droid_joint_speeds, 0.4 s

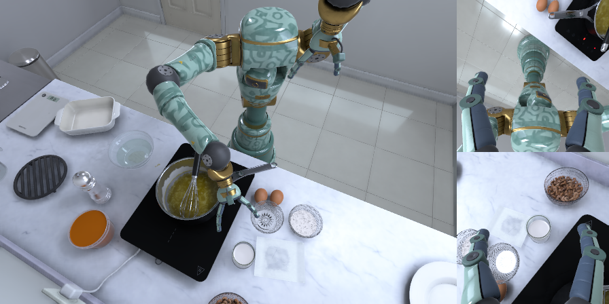R joints 114 39 -118 82 81 -34 132, 591 -154 211, 73 23 -64, 23 -97 -8, 83, tips 0 -50 96, 0 49 97. L joints 158 4 -133 58 -21 106 -52, 357 29 454, 0 0 -100, 0 -100 0, 83, tips 0 50 96, 0 -49 97. Torso joints 439. Camera 753 -183 800, -53 3 -85, 8 100 -1

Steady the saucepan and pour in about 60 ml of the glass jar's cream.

[0.21, -0.19, -0.26, -0.01, 0.23, -0.27, 0.04, 0.00, 0.000, 0.000, 0.000, 0.000, 0.000, 0.000, 0.00, 0.00, 0.00, 0.02, 0.00, -0.01, 0.00, 0.00, 0.000, 0.000, 0.000, 0.000, 0.000, 0.000, 0.003]
